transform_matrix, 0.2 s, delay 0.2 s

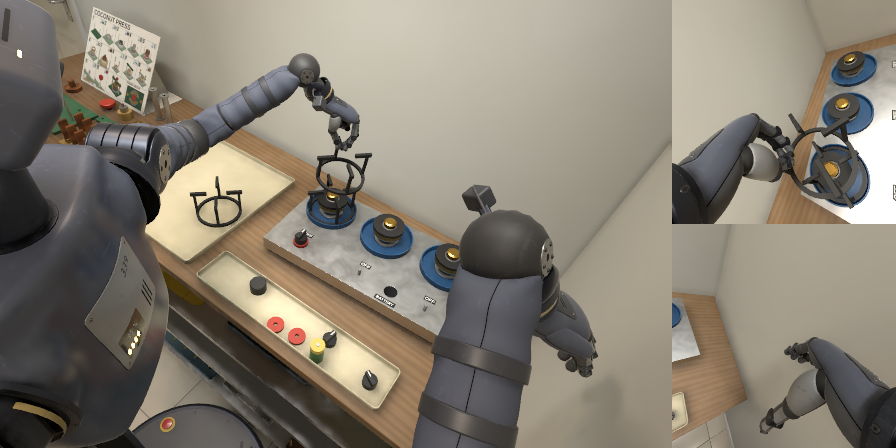R 608 -58 432, 0 0 -100, 100 0 0, 96, tips 15 -12 123, 21 106 124, 4 106 125, -13 107 122, -28 104 102. L 443 596 280, 0 1 -100, -99 -15 0, 1, tips 16 -39 124, 24 -56 125, 7 -55 125, -10 -43 56, -22 -42 51. Base. Camera 323 -285 871, 10 70 -71, 99 -6 9
right matrix: 0.001 1.000 -0.001 0.608 1.000 -0.001 -0.002 -0.058 -0.002 -0.001 -1.000 0.432; gripper: 0.096; thumb: 0.015 -0.012 0.123; index: 0.021 0.106 0.124; middle: 0.004 0.106 0.125; ring: -0.013 0.107 0.122; little: -0.028 0.104 0.102
left matrix: 0.147 -0.989 -0.004 0.443 -0.989 -0.147 0.008 0.596 -0.008 0.003 -1.000 0.280; gripper: 0.001; thumb: 0.016 -0.039 0.124; index: 0.024 -0.056 0.125; middle: 0.007 -0.055 0.125; ring: -0.010 -0.043 0.056; little: -0.022 -0.042 0.051
base: 0.000 0.000 0.000

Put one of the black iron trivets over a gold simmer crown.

right matrix: 0.000 1.000 -0.001 0.608 1.000 0.000 -0.001 -0.059 -0.001 -0.001 -1.000 0.432
left matrix: 0.155 -0.988 0.000 0.506 -0.988 -0.155 0.000 0.545 0.000 0.000 -1.000 0.271; gripper: 0.000; thumb: 0.021 -0.083 0.095; index: 0.019 -0.033 0.113; middle: 0.004 -0.033 0.112; ring: -0.010 -0.044 0.056; little: -0.021 -0.042 0.051
